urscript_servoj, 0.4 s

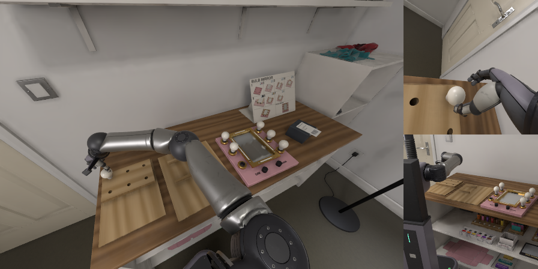R joints 94 12 79 60 -94 -48 20, 644 66 105, -1 0 -100, 85 53 -1, 57, tips 12 4 104, 20 74 105, 5 74 105, -8 34 56. Torso joints 709. Base. Head -40 43. Camera 115 -54 607, 56 -47 -68, -64 -76 0
servoj([1.6333, 0.2049, 1.3787, 1.0397, -1.6347, -0.8368, 0.3541])
rq_move(73)
set_thumb([0.012, 0.004, 0.104])
set_index([0.020, 0.074, 0.105])
set_middle([0.005, 0.074, 0.105])
set_ring([-0.008, 0.034, 0.056])
set_torso([0.709])
set_base([0.000, 0.000, 0.0000])
set_head([-0.6998, 0.7488])

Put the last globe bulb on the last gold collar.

servoj([1.6125, 0.2107, 1.3671, 1.0489, -1.6534, -0.8089, 0.3676])
set_thumb([0.012, 0.005, 0.105])
set_middle([0.005, 0.075, 0.105])
set_ring([-0.008, 0.034, 0.055])
